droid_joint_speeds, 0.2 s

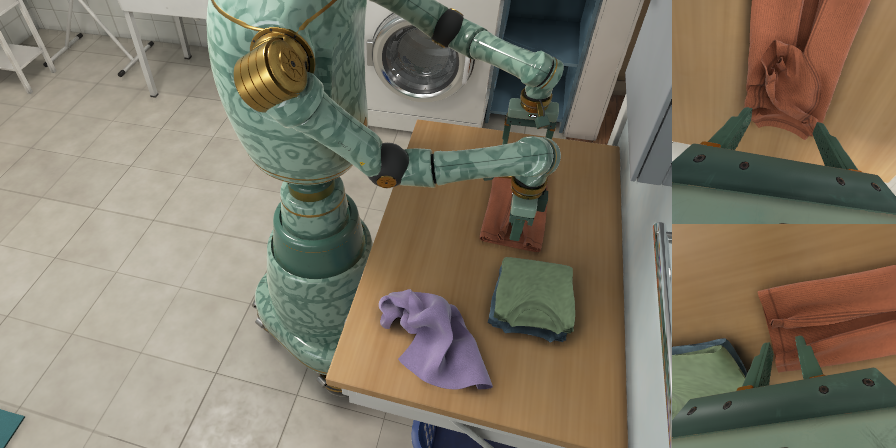R joints 39 -14 -3 68 124 129 142, 525 -115 842, -1 0 -100, 0 100 0, 33. L joints 53 20 -53 75 86 -116 -12, 524 159 858, 0 -1 -100, -100 -1 0, 86. Torso joints 374. Base. Camera 438 -1022 1790, -24 64 -73, 96 28 -6

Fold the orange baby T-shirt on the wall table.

[0.00, -0.01, 0.02, -0.03, 0.01, -0.04, 0.02, 0.70, -0.01, 0.03, 0.01, 0.05, 0.02, -0.04, 0.54, 0.26, 0.000, 0.000, 0.000, 0.00]
